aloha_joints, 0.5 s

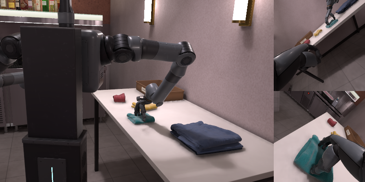R joints 42 86 -94 104 -13 -6 93, 482 -313 830, 1 1 -100, 89 45 1, 79, tips 17 -1 123, 28 94 125, 6 94 124, -17 94 121. L joints 9 52 -20 97 94 -54 -60, 527 254 853, 11 -21 -97, -41 88 -24, 0, tips 35 -78 95, 30 -110 120, 6 -40 65, -13 -37 59. Torso joints 729. Base. Camera -966 -322 1367, 97 3 -25, 4 -100 4
[0.158, 0.915, -0.345, 1.685, 1.649, -0.948, -1.055, 0.00, 0.035, -0.078, 0.095, 0.030, -0.110, 0.120, 0.006, -0.040, 0.065, -0.013, -0.037, 0.059, 0.740, 1.500, -1.643, 1.819, -0.221, -0.101, 1.628, 0.82, 0.017, -0.001, 0.123, 0.028, 0.094, 0.125, 0.006, 0.094, 0.124, -0.017, 0.094, 0.121, 0.729, 0.000, 0.000, 0.000]

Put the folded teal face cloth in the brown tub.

[0.161, 0.914, -0.347, 1.682, 1.649, -0.949, -1.054, 0.00, 0.035, -0.078, 0.094, 0.029, -0.110, 0.120, 0.006, -0.040, 0.065, -0.013, -0.038, 0.059, 0.731, 1.486, -1.637, 1.805, -0.221, -0.100, 1.627, 0.82, 0.017, -0.001, 0.123, 0.028, 0.095, 0.125, 0.006, 0.095, 0.124, -0.016, 0.094, 0.121, 0.729, 0.000, 0.000, 0.000]
